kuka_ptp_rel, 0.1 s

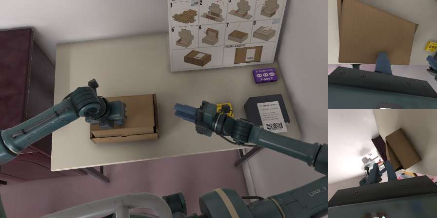R joints 8 92 -40 127 -135 -16 -52, 414 -229 919, 66 73 -21, -33 2 -94, 22. L joints 87 18 -85 96 89 -78 65, 442 -37 908, 3 -27 -96, -21 -94 26, 0. Torso joints 327. Base. Camera 116 -96 1709, 37 -10 -92, -30 -95 -1

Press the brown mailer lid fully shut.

R: PTP_REL {A1 -0.11, A2 0.62, A3 0.04, A4 -0.28, A5 -0.26, A6 -0.74, A7 0.65}
L: PTP_REL {A1 -0.56, A2 0.15, A3 -0.35, A4 0.40, A5 -0.63, A6 0.45, A7 0.23}
L: GRIP(0.5)
